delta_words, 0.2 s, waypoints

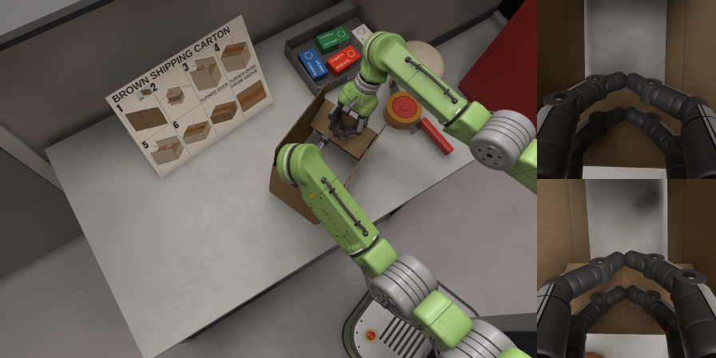R 209 1034 497, -23 92 -32, -81 0 59, 0, tips 18 -8 146, 18 5 146, -18 5 146, -18 -8 145. L 125 1036 380, 20 94 28, 81 0 -59, 0, tips 18 6 145, 18 -7 146, -18 -8 145, -18 6 145. Base. Camera 2076, 2 94 33, 100 -2 0

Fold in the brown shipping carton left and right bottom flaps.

R left 3 up 43 near 9 tipnear 6 ccw 1 tipleft 5t500503499i500496498m500497499r500503499 L right 1 up 42 away 6 tipaway 4 tipright 4t500498499i500502499m500503499r500497499 B500500500
